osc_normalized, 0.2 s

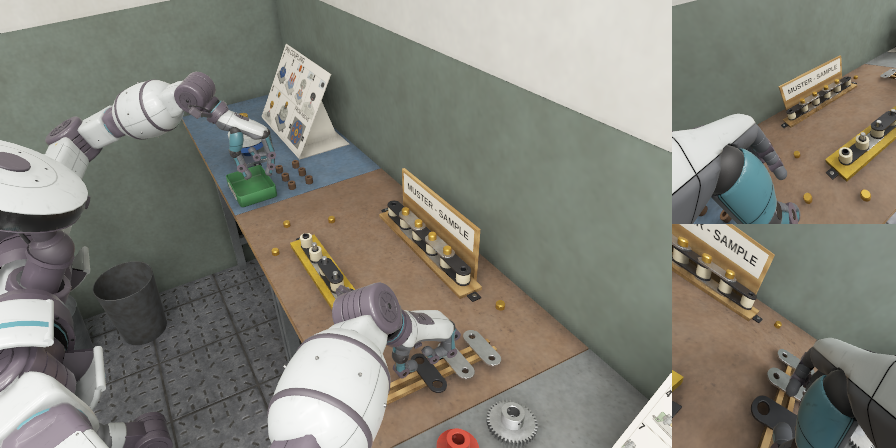R 741 -332 885, 3 0 -100, 100 0 3, 23, tips 24 28 134, 25 88 135, 8 54 93. L 634 330 1024, -6 -25 -97, -97 25 0, 20, tips 21 -30 153, 22 -86 155, 8 -55 92. Base. Camera 391 -887 1693, 28 77 -58, 91 -41 -10

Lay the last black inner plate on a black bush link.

[0.006, 0.002, -0.057, 0.009, -0.004, 0.000, 0.62, 0.000, 0.000, 0.000, 0.000, 0.000, 0.000, 0.000, 0.000, 0.000, 0.000, 0.000, 0.000, 0.000, 0.000, 0.000, 0.67, 0.000, 0.000, 0.000, 0.000, 0.000, 0.000, 0.000, 0.000, 0.000, 0.000, 0.000, 0.000]
